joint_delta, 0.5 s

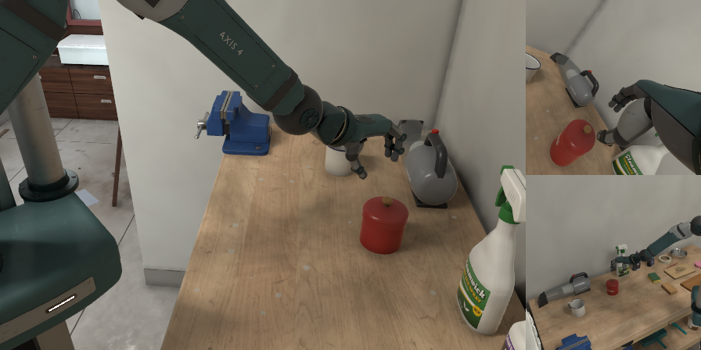R joints -76 36 101 -16 0, 209 668 1002, 9 37 -92, 22 90 39, 50, tips 15 14 124, 23 79 125, 6 80 125. Torso joints 643. Camera 633 34 1434, -65 55 -53, 64 77 1

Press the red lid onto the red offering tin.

R500493514478502501t500500500i500500500m500500500
